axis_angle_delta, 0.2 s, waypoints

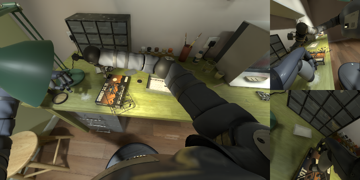R 601 30 68, 0 0 -100, 93 -37 0, 21, tips 17 22 106, 17 72 108, 6 43 74, -10 40 66, -21 40 59. L 479 219 110, -41 -42 -81, -6 90 -43, 0, tips 21 -44 80, 17 -47 124, 6 -43 74, -10 -40 66, -22 -39 60. Camera 123 -20 465, 60 -17 -78, -27 -96 0

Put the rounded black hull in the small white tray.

right position: 0.3 0.2 -1.7; gripper: 2.1; thumb: 0.1 0.0 0.0; index: 0.0 0.0 0.0; middle: 0.0 0.0 0.1; ring: 0.0 0.0 0.0; little: 0.1 0.0 0.0
left position: 0.0 0.0 0.0; thumb: 0.0 0.0 0.0; index: 0.0 0.0 0.0; middle: 0.0 0.0 0.0; ring: 0.0 0.1 0.1; little: 0.0 0.0 0.0
